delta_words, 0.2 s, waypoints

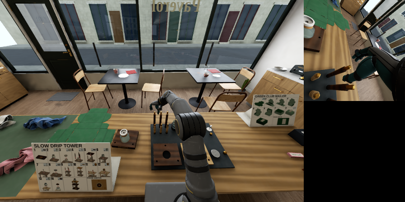R 23 557 588, -1 100 0, -73 0 68, 58, tips 13 4 105, 20 74 105, 5 74 105. Base. Head -1 38. Camera 1575, 0 61 79, 100 0 0

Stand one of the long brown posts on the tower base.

R down 53 near 1 tipaway 0 close 22t500510500i500489500m500489500 B501501500
